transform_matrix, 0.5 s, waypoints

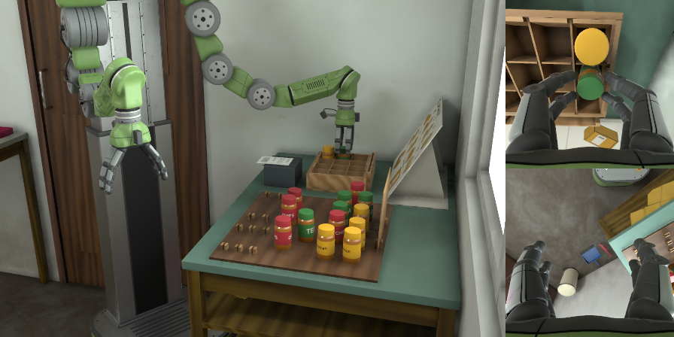R 462 -260 1021, 0 0 -100, 0 100 0, 126, tips 18 -74 147, 18 74 147, -18 74 147, -18 -74 147. L 326 622 889, 0 0 -100, -60 80 0, 40, tips 19 28 147, 18 -28 146, -18 -28 147, -18 28 147. Base. Camera 1670 -800 1502, -75 57 -33, 60 80 -2
right matrix: -1.000 0.000 -0.001 0.462 0.000 1.000 -0.001 -0.260 0.001 -0.001 -1.000 1.021; gripper: 0.126; thumb: 0.018 -0.074 0.147; index: 0.018 0.074 0.147; middle: -0.018 0.074 0.147; ring: -0.018 -0.074 0.147
left matrix: -0.800 -0.601 -0.002 0.326 -0.601 0.800 -0.002 0.622 0.003 -0.001 -1.000 0.889; gripper: 0.040; thumb: 0.019 0.028 0.147; index: 0.018 -0.028 0.146; middle: -0.018 -0.028 0.147; ring: -0.018 0.028 0.147
base: 0.000 0.000 0.000

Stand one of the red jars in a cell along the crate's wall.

right matrix: -1.000 0.000 0.000 0.462 0.000 1.000 0.000 -0.260 0.000 0.000 -1.000 1.021
left matrix: -0.767 -0.642 -0.002 0.337 -0.642 0.767 -0.002 0.598 0.003 0.000 -1.000 0.927
